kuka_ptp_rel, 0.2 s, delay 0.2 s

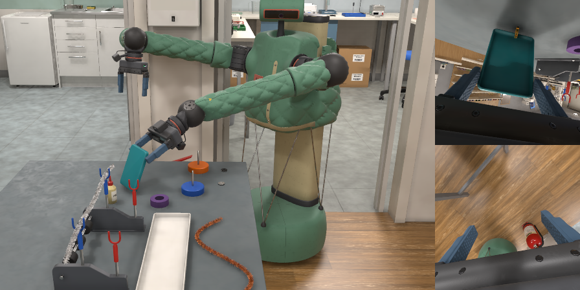R joints 103 35 -87 95 95 -91 42, 838 -92 168, 15 6 -99, 31 -95 -2, 110. L joints 111 43 -123 79 50 -26 -112, 1105 369 107, 89 -7 -45, 7 100 0, 89. Torso joints 441. Camera 1858 1545 654, -63 -69 -35, -74 67 1

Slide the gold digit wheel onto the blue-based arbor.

R: PTP_REL {A1 0.05, A2 -0.02, A3 0.04, A4 -0.07, A5 0.06, A6 -0.06, A7 -0.05}
L: PTP_REL {A1 1.82, A2 0.94, A3 -1.79, A4 1.28, A5 4.22, A6 0.59, A7 -4.05}
L: GRIP(79.1)
SET_torso({t1 -1.3})
